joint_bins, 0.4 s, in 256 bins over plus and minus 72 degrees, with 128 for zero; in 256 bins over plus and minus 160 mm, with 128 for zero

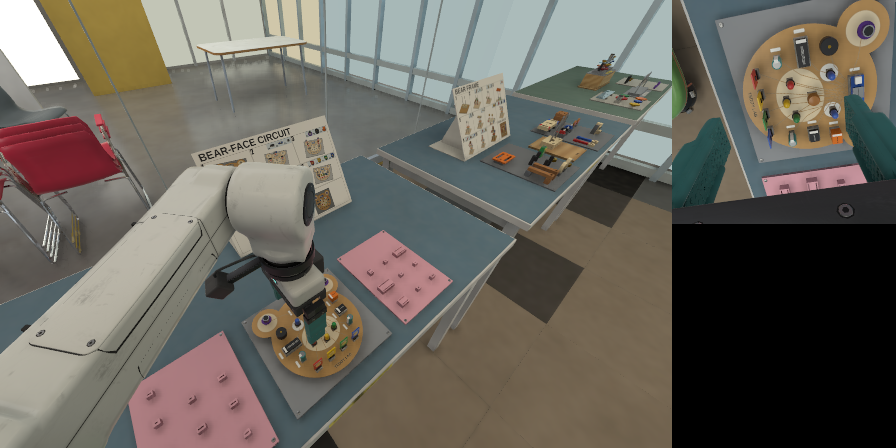R joints -64 82 91 113 -83 -92 41, 720 49 190, 0 0 -100, 100 0 0, 87. Torso joints 456. Base. Camera 507 143 583, 57 -47 -67, -63 -78 0

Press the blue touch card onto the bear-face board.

126 127 129 125 129 129 133 255 128 128 128 128
